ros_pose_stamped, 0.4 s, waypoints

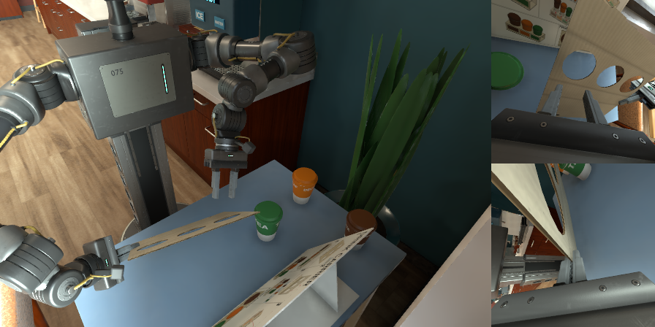R 498 -217 144, -36 78 -51, 71 -13 -70, 2. L 535 40 228, 44 -39 -81, -19 -92 35, 40. Base. Camera 1032 -263 819, -61 46 -64, 59 81 2
right_pose: {position: {x: 0.4977, y: -0.2172, z: 0.1444}, orientation: {x: -0.750, y: -0.440, z: -0.046, w: 0.492}}
right_gripper: {position: 0.0019}
left_pose: {position: {x: 0.5353, y: 0.0396, z: 0.2281}, orientation: {x: 0.950, y: -0.048, z: 0.240, w: 0.195}}
left_gripper: {position: 0.0401}
base: {forward: 0.0000, left: 0.0000, turn_left: 0.000}

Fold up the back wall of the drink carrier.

right_pose: {position: {x: 0.4935, y: -0.2166, z: 0.1780}, orientation: {x: -0.737, y: -0.509, z: -0.116, w: 0.430}}
right_gripper: {position: 0.0000}
left_pose: {position: {x: 0.5072, y: 0.0901, z: 0.2593}, orientation: {x: 0.934, y: 0.000, z: 0.055, w: 0.354}}
base: {forward: 0.0001, left: 0.0000, turn_left: 0.000}
